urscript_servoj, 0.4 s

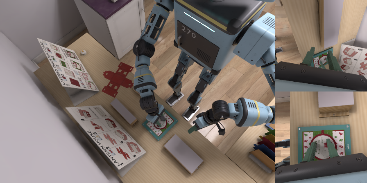R joints 63 -5 -72 52 -110 66 -52, 465 124 833, -7 43 -90, 98 18 1, 33. L joints 25 64 -39 129 40 -65 -53, 395 288 923, 50 -16 -85, 81 -26 53, 40. Torso joints 514. Camera 705 331 1974, -22 -36 -91, -73 68 -10
servoj([1.1017, -0.0829, -1.2538, 0.9140, -1.9195, 1.1554, -0.9095]) # right
rq_move(177) # right
servoj([0.4449, 1.1235, -0.6770, 2.2492, 0.7021, -1.1345, -0.9230]) # left
rq_move(162) # left
set_torso([0.514])

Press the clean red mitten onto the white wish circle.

servoj([1.1047, -0.0803, -1.2547, 0.9218, -1.9185, 1.1623, -0.9029]) # right
servoj([0.4457, 1.1237, -0.6761, 2.2500, 0.7027, -1.1349, -0.9230]) # left
